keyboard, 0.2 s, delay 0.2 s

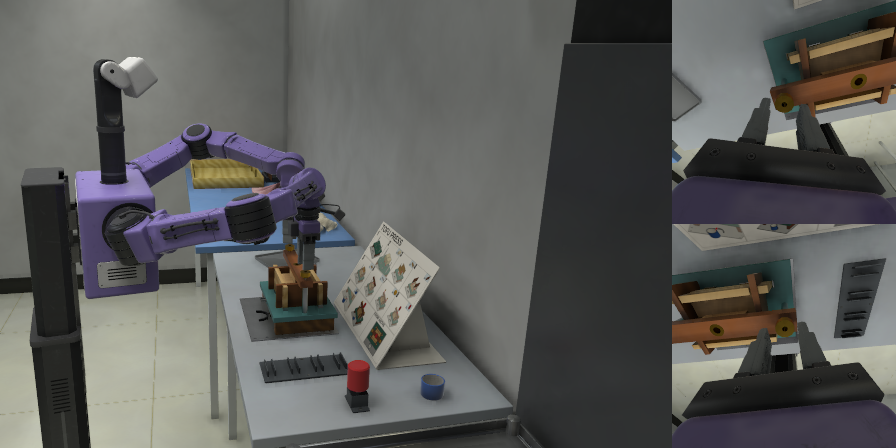R -62 544 1527, 0 100 0, 32 0 -95, 38. L -120 543 1744, 0 100 0, -18 0 -98, 38. Base. Camera 1526, 1 27 96, 100 -3 0

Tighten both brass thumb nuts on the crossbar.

R> f4 q25 L> f3 q22
